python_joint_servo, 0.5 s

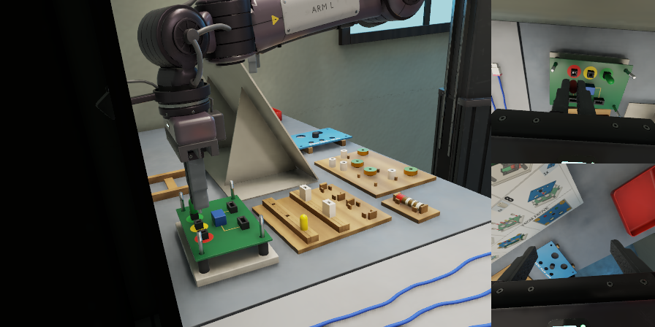R joints 0 -7 -9 106 -22 -108 30, 429 -111 212, 0 0 -100, 0 -100 0, 110. L joints 17 10 32 67 10 -87 -18, 465 499 108, -1 0 -100, 44 -90 0, 10. Torso joints 930. Base. Camera 334 938 322, 13 -93 -36, -99 -10 -9
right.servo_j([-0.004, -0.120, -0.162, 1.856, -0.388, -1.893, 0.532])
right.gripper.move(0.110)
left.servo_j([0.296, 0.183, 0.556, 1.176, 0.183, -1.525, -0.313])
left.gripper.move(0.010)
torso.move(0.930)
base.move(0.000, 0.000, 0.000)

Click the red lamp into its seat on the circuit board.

left.servo_j([0.315, 0.179, 0.573, 1.072, 0.165, -1.425, -0.317])
left.gripper.move(0.000)
